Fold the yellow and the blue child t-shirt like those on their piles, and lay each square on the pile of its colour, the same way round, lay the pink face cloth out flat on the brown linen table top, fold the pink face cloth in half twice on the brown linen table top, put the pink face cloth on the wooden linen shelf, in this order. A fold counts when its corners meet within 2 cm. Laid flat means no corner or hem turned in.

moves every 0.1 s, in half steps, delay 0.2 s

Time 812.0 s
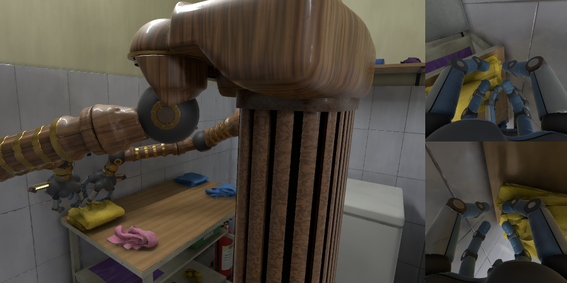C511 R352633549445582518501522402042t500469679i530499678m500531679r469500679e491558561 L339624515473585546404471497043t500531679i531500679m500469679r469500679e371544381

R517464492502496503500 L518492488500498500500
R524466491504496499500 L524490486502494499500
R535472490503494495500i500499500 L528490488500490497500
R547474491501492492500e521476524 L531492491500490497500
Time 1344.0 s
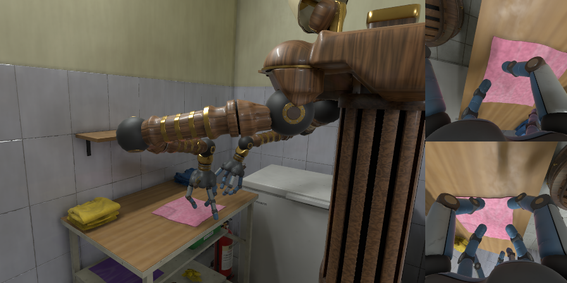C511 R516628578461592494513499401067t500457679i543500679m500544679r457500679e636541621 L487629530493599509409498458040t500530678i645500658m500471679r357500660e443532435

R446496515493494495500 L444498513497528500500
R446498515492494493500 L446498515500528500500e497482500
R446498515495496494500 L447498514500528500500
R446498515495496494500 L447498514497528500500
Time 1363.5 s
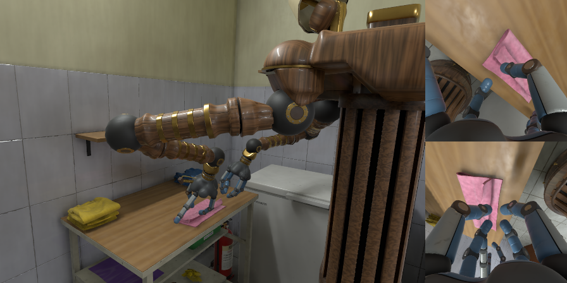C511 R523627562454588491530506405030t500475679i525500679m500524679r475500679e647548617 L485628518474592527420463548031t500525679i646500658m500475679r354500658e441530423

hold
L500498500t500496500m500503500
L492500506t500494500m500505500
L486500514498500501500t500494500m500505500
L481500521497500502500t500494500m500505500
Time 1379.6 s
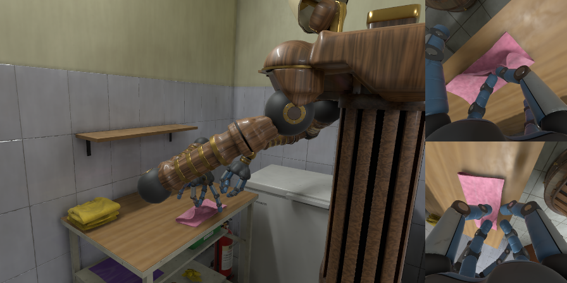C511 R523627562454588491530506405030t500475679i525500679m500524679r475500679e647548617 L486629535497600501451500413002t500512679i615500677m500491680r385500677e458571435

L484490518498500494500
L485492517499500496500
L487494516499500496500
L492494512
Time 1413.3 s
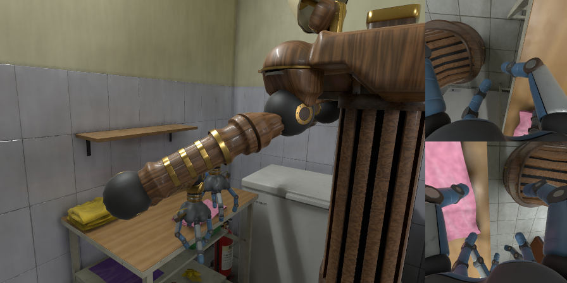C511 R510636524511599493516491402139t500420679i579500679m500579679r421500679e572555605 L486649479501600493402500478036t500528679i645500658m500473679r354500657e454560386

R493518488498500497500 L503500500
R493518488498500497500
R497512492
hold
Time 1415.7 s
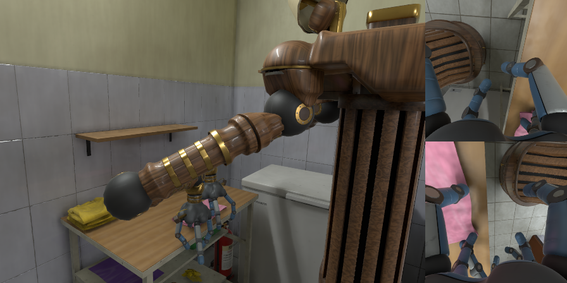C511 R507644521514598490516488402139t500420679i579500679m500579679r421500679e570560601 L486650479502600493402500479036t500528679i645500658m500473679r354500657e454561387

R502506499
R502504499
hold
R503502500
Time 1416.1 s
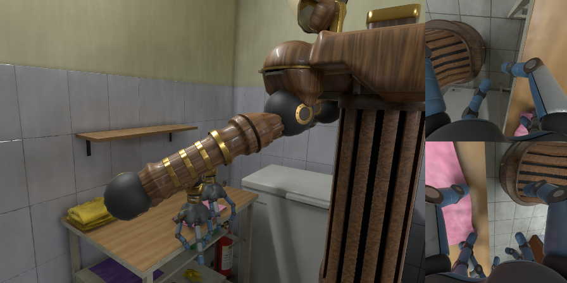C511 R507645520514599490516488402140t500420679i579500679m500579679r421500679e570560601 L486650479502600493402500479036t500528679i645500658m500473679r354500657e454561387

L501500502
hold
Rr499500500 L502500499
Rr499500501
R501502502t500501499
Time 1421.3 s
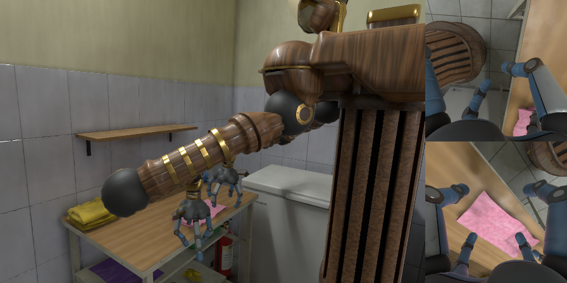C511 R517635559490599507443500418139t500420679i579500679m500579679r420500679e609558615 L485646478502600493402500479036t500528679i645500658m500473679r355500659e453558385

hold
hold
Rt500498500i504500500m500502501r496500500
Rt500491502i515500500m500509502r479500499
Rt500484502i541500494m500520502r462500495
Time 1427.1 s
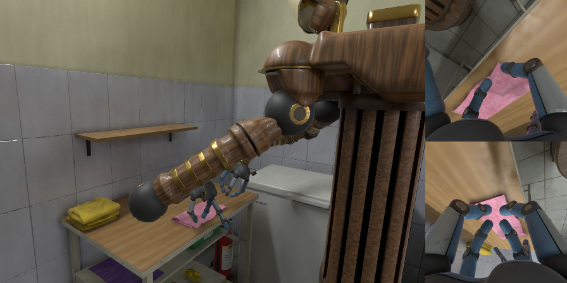C511 R525629570457590498479488403032t500473679i525500678m500525678r474500678e648548617 L489638514493600505440500420033t500526679i646500657m500474679r354500657e459576413

R504496502501494504500 L501504514502490503500
R504496502499496506500 L502504512504490502500
R505496503500496503500 L502506509501492502500
R504494502500496503500 L501506507501492502500
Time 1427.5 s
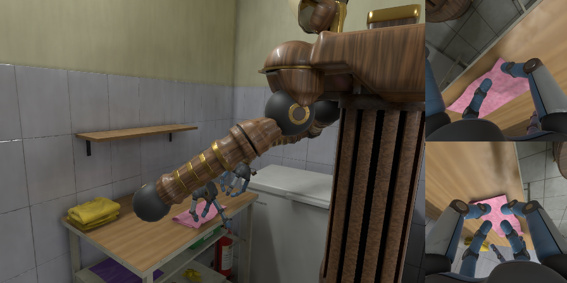C511 R526629571454589496484487402034t500473679i526500678m500526679r473500678e651547616 L490639518490599506446500416033t500526679i646500657m500474679r354500657e460578416

R504496502501496504500 L501506504502492503500
R503496500501496504500 L501506502502492503500
R503496500500496503500 L502506499501494502500
R503498500500496503500 L502510499
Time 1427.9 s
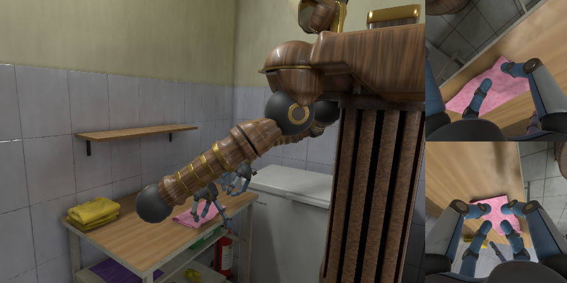C511 R526628572452587495487487402034t500473679i526500679m500526679r473500678e654545616 L490640520488599507452500412033t500526679i646500657m500474679r354500657e462580418

R503498500500496503500 L500514497
R503498500500496503500 L500514497
L500508497
R502498499
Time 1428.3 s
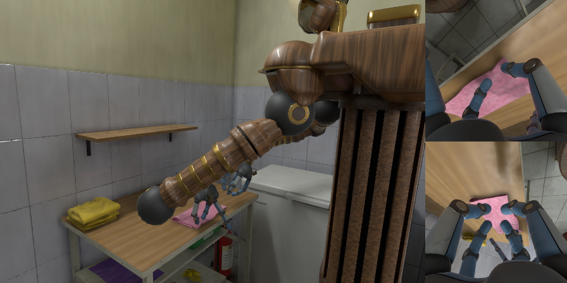C511 R527628572450586493490486401034t500473679i526500679m500526679r473500678e656543616 L490643520488599506452500412033t500526679i646500657m500474679r354500657e463581418

hold
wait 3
R501498494
L499498496
hold
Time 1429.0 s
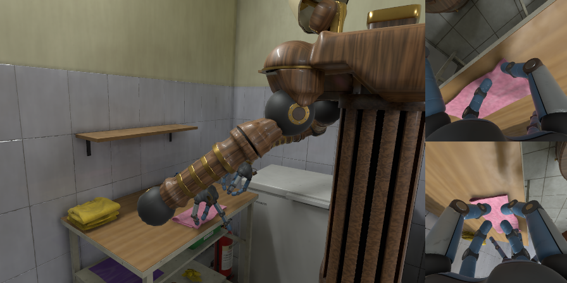C511 R527628572450586492491486401034t500473679i526500679m500526679r473500678e656543616 L490644520488599507452500412033t500526679i646500657m500474679r354500657e463581418

hold
L500500497
hold
L499502498
L500504500
L500508500500498500500
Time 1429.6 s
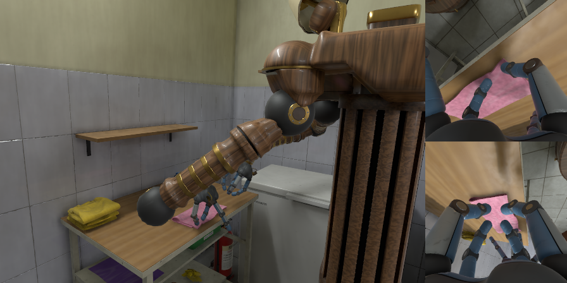C511 R527628572450586492491486401034t500473679i526500679m500526679r473500678e656543616 L490644520488599507452500412033t500526679i646500657m500474679r354500657e463581417

L499510498
L499510498
L500510500e498496501
hold
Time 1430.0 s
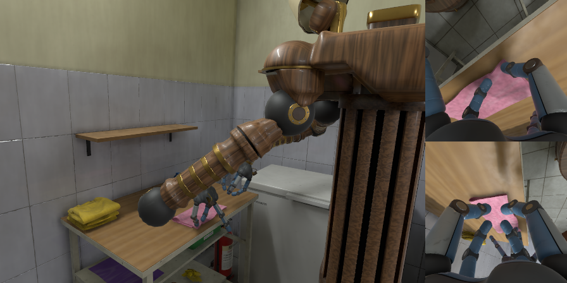C511 R527628572450586492491486401034t500473679i526500679m500526679r473500678e656543616 L489646520488599506453500412033t500526679i646500657m500474679r354500657e463582417

hold
L500500497
hold
hold
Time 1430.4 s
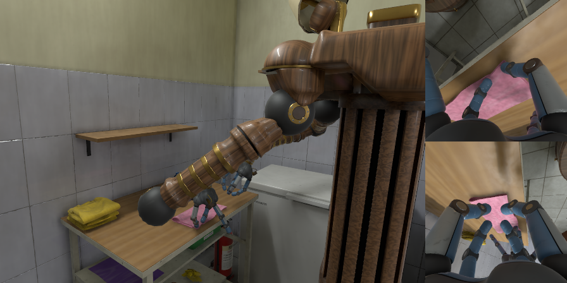C511 R527628572450586492491486401034t500473679i526500679m500526679r473500678e656543616 L489647520488599506453500412032t500526679i646500657m500474678r354500657e463581418

hold
L502504499m500499501
hold
hold
Lm500498501
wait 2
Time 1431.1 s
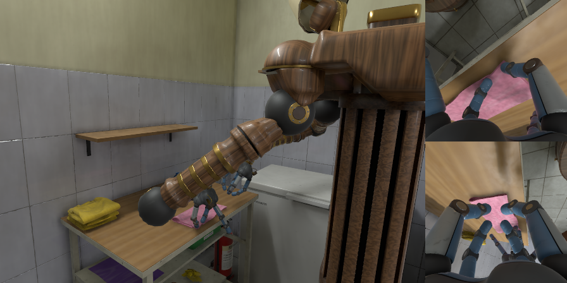C511 R527628572450586493491486401034t500473679i526500679m500526679r473500678e656543616 L489647520488599506453500412032t500526679i646500657m500474678r354500657e463582418

Lt500500501m500497501
L499504498
hold
L500502497
Lt500501500
hold
Lt500495500m500503501
L501502502m500504500
L502502503t500495500m500504500
L502504503t500495500m500505500
Lt500495500
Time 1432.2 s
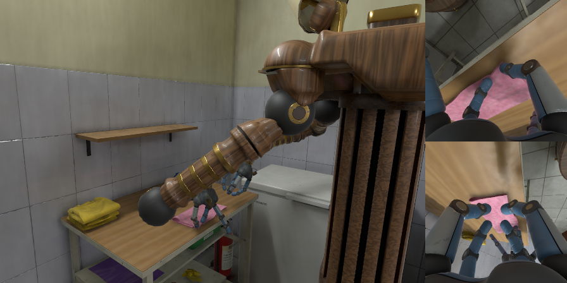C511 R527628572450586493491486401034t500473679i526500679m500526679r473500678e656543616 L489647521488599506453500412025t500521679i646500657m500477679r354500657e463582418

L503502500t500495500m500504501
L504502502t500495500m500504500
L504504502t500495500m500505500
L502504503t500494500m500505500
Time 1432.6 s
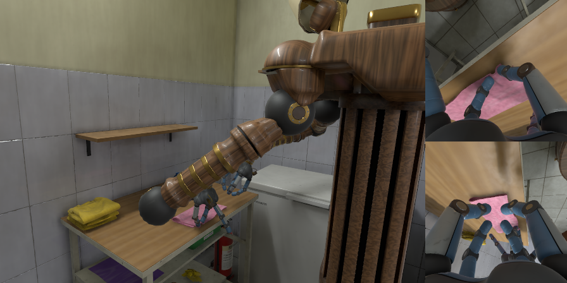C511 R527628572450586493491486401034t500473679i526500679m500526679r473500678e656543616 L490647522488599506453500412015t500516679i646500657m500482679r354500657e463582419

L502504503t500499499m500505500
L504504502m500505500
L504504502m500505500
L504504502m500505500
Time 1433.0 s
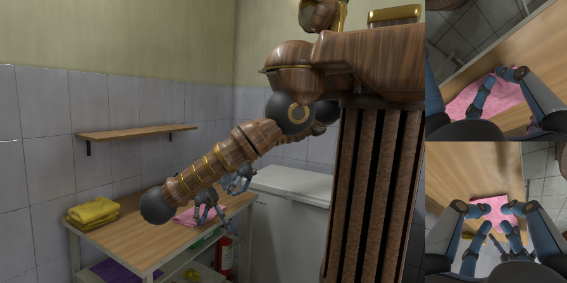C511 R527628572450586493491486401034t500473679i526500679m500526679r473500678e656543616 L490647523488599506453500412007t500513679i646500657m500487679r354500657e463582420

L504504502m500505500
Lm499506502
Lm499506501
Lt500494497i499500501m499505496r501500501
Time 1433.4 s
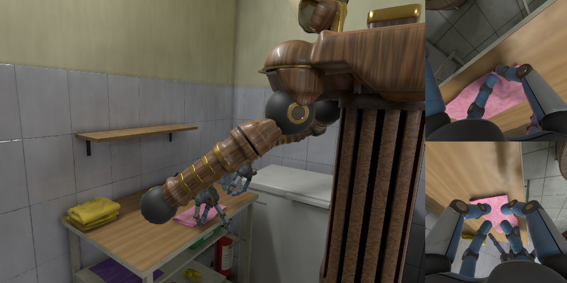C511 R527628572450586493491486401034t500473679i526500679m500526679r473500678e656543616 L491647524488599506453500412004t500516680i646500657m501492679r354500657e464582421

Lt500489495i496500504m500508492r504500504
L500506497t500487494i492500506m500512490r509500507
Li492500506r509500508
R500498497 Li492500506m500514492r508500506
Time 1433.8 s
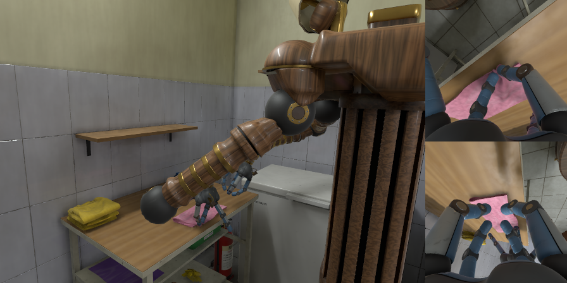C511 R527628572450586492491486401034t500473679i526500679m500526679r473500678e656543616 L491647524488599506453500412002t500515679i644500659m500493680r356500659e464582421

Li492500506r508500506
Li492500505r508500506
Li492500505r508500505
Li492500505r507500504
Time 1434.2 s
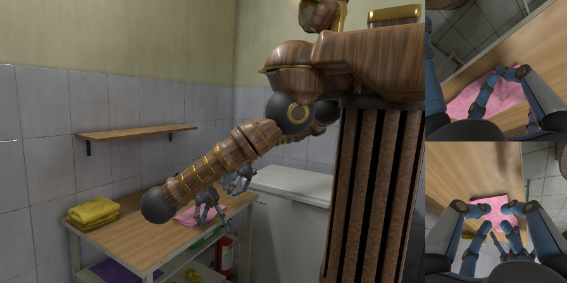C511 R527628572450586493491486401034t500473679i526500679m500526679r473500678e656543616 L491647524488599506453500412002t500514679i634500667m500492680r366500668e464582421

Li492500505r503500502
Li492500504r505500503
L502502499i491500504r505500503
L500494500i493500504r503500501
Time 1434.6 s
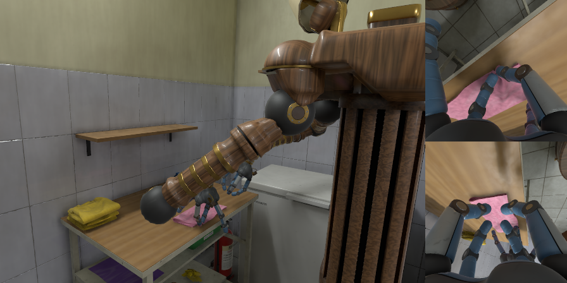C511 R527628572450586493491486401034t500473679i526500679m500526679r473500678e656543616 L491647524488599506453500412002t500514679i624500673m500492680r373500672e464582421

L498488501501500502500r502500501
L498482501t500490495r502500501
L497480502r504500502
L495478504r503500501
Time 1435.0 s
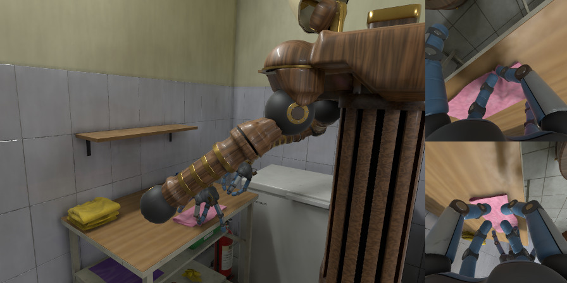C511 R527628572450586492491486401034t500473679i526500679m500526679r473500678e656543616 L490646524487599507453500412002t500514679i617500677m500492680r378500674e463581422

L494478505499502498500
L492478509r502500500
L492478512500502497500r503500501
L490478513500502497500
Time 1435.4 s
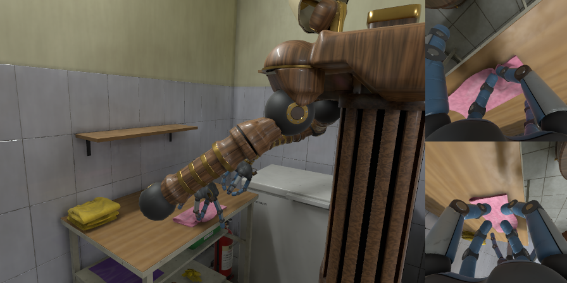C511 R527628572450586493491486401034t500473679i526500679m500526679r473500678e656543616 L489641526488599506453500412002t500513679i616500677m500492680r381500676e462579424

L490476516499502498500
L490478516498502497500
L486480518499504496500
L486482521500504497500
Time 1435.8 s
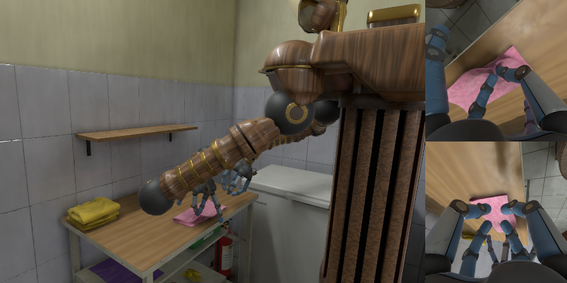C511 R527628572450586493491486401034t500473679i526500679m500526679r473500678e656543616 L487636529490599506451500413002t500513679i616500677m500492680r384500677e460577428

L486482521499504498500
L486482521498504497500m500515491
L485484522
L483488521500502497500
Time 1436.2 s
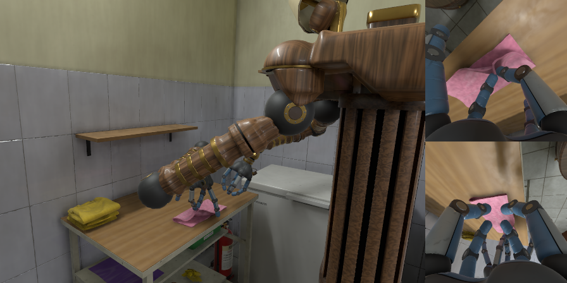C511 R527628572450586493491486401034t500473679i526500679m500526679r473500678e656543616 L484632534493600504448500414002t500513679i616500677m500492680r384500677e459573433

L483492521500504497500
L483494521500504497500e493482523
L486496521499504498500
L485498520499504498500
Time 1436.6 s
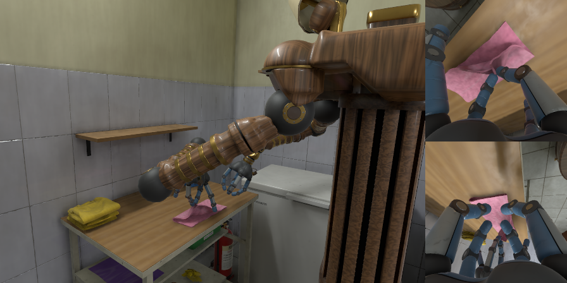C511 R527628572450586493491486401034t500473679i526500679m500526679r473500678e656543616 L480630540495600504447500415002t500513679i616500677m500492680r384500677e458570437

L486498518499504496500
L488498517
L487498516499502498500
L487498516499504498500
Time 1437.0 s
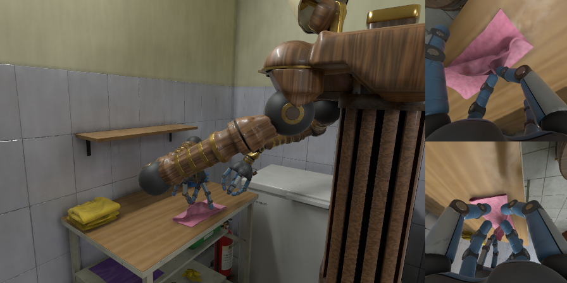C511 R527628572450586493491486401034t500473679i526500679m500526679r473500678e656543616 L477630545498600502444500417002t500513679i616500677m500492680r384500677e457568442

L488498514
L489498511500502500500
L492498506
hold
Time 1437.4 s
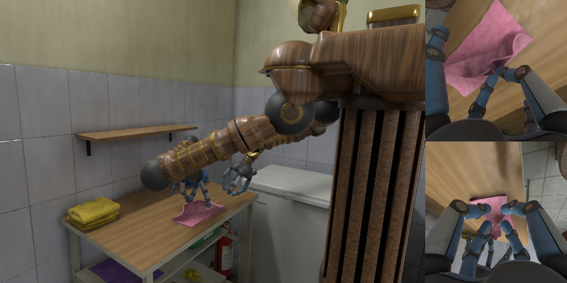C511 R527628572450586493491486401034t500473679i526500679m500526679r473500678e656543616 L474630548499600501442500418002t500513679i616500677m500492680r384500677e457566445

hold
hold
hold
L502498499499500498500
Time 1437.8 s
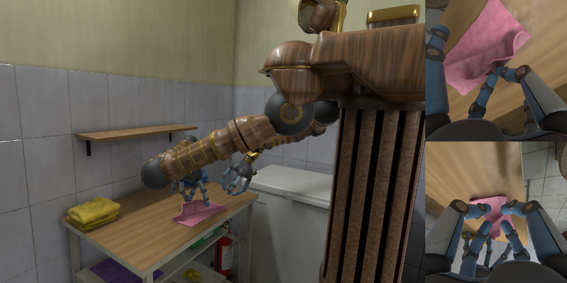C511 R527628572450586492491486401034t500473679i526500679m500526679r473500678e656543616 L474630549499600501442500418002t500513679i616500677m500492680r384500677e457566446

hold
L500498497
hold
hold
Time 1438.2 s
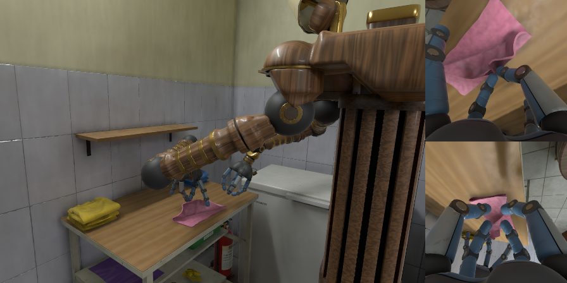C511 R527628572450586492491486401034t500473679i526500679m500526679r473500678e656543616 L474630549500600500442500418002t500513679i616500677m500492680r384500677e458566446

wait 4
L501496494
L501490492
L501486492
L501484492
L501484492
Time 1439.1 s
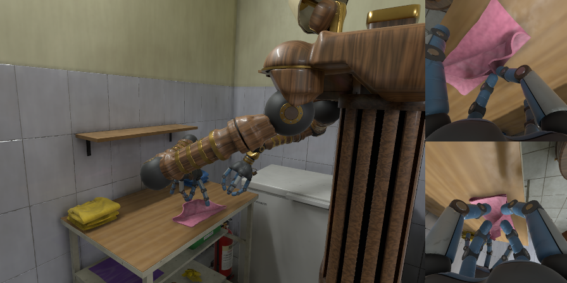C511 R527628572450586492491486401034t500473679i526500679m500526679r473500678e656543616 L474628548500600500442500418002t500513679i616500677m500492680r384500677e457566445

L501484489
L501484489499500498500
L501482489
L501482489
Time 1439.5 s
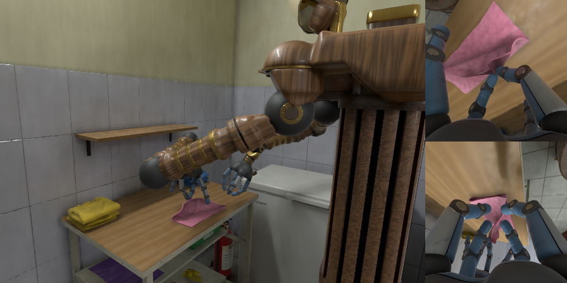C511 R527628572450586492491486401034t500473679i526500679m500526679r473500678e656543616 L474625547500600500442500418002t500513679i616500677m500492680r384500677e456565444

L501484492
L501488492
L501490492
L501492494
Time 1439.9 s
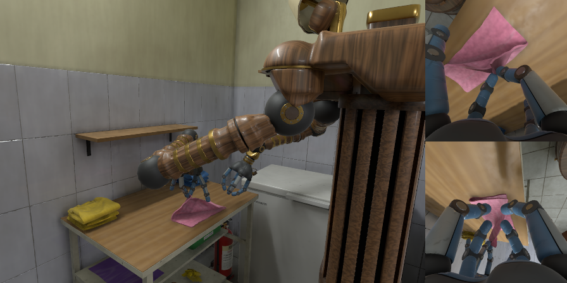C511 R527628572450586492491486401034t500473679i526500679m500526679r473500678e656543616 L474622545500600500442500418002t500513679i616500677m500492680r384500677e456564443

hold
hold
hold
hold
L502504496e498496501
